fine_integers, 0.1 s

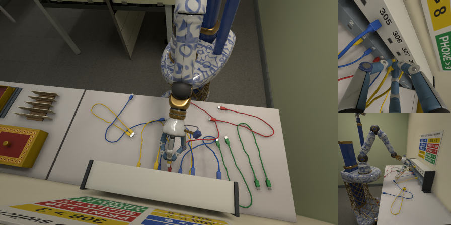R 571 257 989, 80 31 -51, 55 -71 44, 4, tips 0 -15 145, 1 1 144, -13 8 146. Base. Camera 629 330 1566, -32 -28 -90, -56 83 -5
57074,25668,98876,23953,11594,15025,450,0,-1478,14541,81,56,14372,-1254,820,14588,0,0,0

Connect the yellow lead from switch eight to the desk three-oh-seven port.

57090,25659,98812,23873,11575,15130,0,0,-642,14129,-743,-444,13829,-49,88,13943,3,8,0
